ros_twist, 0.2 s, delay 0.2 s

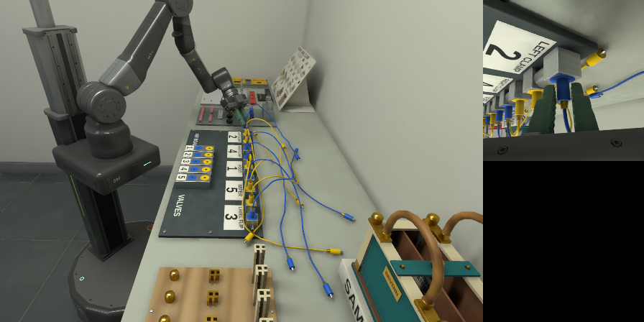R 330 466 58, 70 -21 -68, 26 97 -2, 16. Camera 946 -493 570, -46 71 -53, 82 57 4

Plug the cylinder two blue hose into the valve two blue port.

twist: {linear: {x: -0.025, y: 0.006, z: 0.034}, angular: {x: 0.00, y: 0.00, z: 0.00}}
gripper: {position: 0.027}
